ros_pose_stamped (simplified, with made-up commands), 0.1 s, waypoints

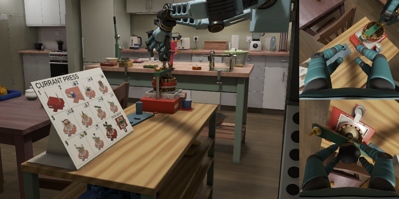R 563 -67 271, 1 0 -100, -43 90 0, 51, tips 18 -34 130, 19 33 131, -19 34 131, -19 -34 131. L 531 160 321, 48 -39 -79, -64 -77 -1, 31, tips 18 24 131, 19 -23 131, -19 -23 131, -19 23 131. Base. Camera 22 1575 424, 35 -91 -21, -93 -36 0
right_pose: {position: {x: 0.5628, y: -0.0674, z: 0.2715}, orientation: {x: -0.220, y: 0.975, z: -0.001, w: 0.003}}
right_gripper: {position: 0.0505}
right_thumb: {thumb_x: 0.0184, thumb_y: -0.0336, thumb_z: 0.1305}
right_index: {index_x: 0.0186, index_y: 0.0331, index_z: 0.1307}
right_middle: {middle_x: -0.0186, middle_y: 0.0341, middle_z: 0.1308}
right_ring: {ring_x: -0.0186, ring_y: -0.0336, ring_z: 0.1308}
left_pose: {position: {x: 0.5311, y: 0.1602, z: 0.3213}, orientation: {x: 0.889, y: -0.321, z: 0.309, w: 0.108}}
left_gripper: {position: 0.0306}
left_thumb: {thumb_x: 0.0183, thumb_y: 0.0236, thumb_z: 0.1309}
left_index: {index_x: 0.0186, index_y: -0.0232, index_z: 0.1307}
left_middle: {middle_x: -0.0186, middle_y: -0.0233, middle_z: 0.1307}
left_ring: {ring_x: -0.0186, ring_y: 0.0234, ring_z: 0.1308}
base: {forward: 0.0000, left: 0.0000, turn_left: 0.000}

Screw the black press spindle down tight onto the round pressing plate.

right_pose: {position: {x: 0.5623, y: -0.0682, z: 0.2724}, orientation: {x: -0.585, y: 0.811, z: 0.000, w: -0.001}}
right_gripper: {position: 0.0514}
right_thumb: {thumb_x: 0.0184, thumb_y: -0.0335, thumb_z: 0.1305}
right_index: {index_x: 0.0186, index_y: 0.0341, index_z: 0.1308}
right_middle: {middle_x: -0.0186, middle_y: 0.0345, middle_z: 0.1308}
right_ring: {ring_x: -0.0186, ring_y: -0.0340, ring_z: 0.1309}
left_pose: {position: {x: 0.5314, y: 0.1600, z: 0.3210}, orientation: {x: 0.886, y: -0.326, z: 0.313, w: 0.106}}
left_gripper: {position: 0.0304}
left_index: {index_x: 0.0186, index_y: -0.0233, index_z: 0.1306}
left_middle: {middle_x: -0.0186, middle_y: -0.0234, middle_z: 0.1306}
left_ring: {ring_x: -0.0186, ring_y: 0.0234, ring_z: 0.1307}
base: {forward: 0.0001, left: -0.0001, turn_left: 0.000}
